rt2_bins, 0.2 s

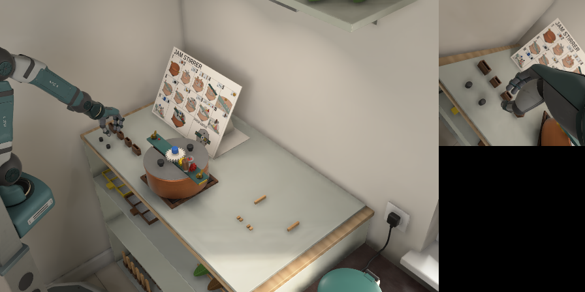R 504 -68 101, 0 -1 -100, 98 -17 0, 26, tips 15 27 124, 23 67 125, 6 69 125. Base. Camera -647 -1158 1270, 68 37 -64, 45 -89 -4

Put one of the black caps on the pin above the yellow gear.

0 134 162 111 130 129 147 189 128 126 129 128 129 129 128 128 129 128 128 128
